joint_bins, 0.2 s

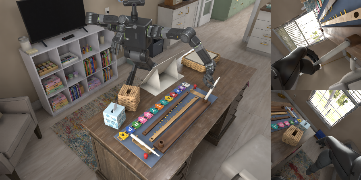R joints 120 7 -86 97 -99 94 -91, 429 77 1148, 0 0 -100, 100 0 0, 96, tips 15 -12 123, 21 106 124, 4 106 125, -13 107 122, -28 104 102. L joints 129 61 129 68 116 80 -36, 361 796 974, 69 69 -23, -72 69 -7, 9, tips 16 -36 124, 23 -61 125, 7 -60 125, -10 -43 56, -21 -40 52. Torso joints 280. Base. Camera 1621 761 1838, -71 -33 -62, -42 91 -1

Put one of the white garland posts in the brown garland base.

128 128 128 128 128 128 128 255 128 128 128 128 128 128 128 128 128 128 128 128 128 128 128 129 127 127 134 131 131 116 0 128 128 128 128 128 128 128 128 128 128 128 128 128 128 128 128 128 128 128
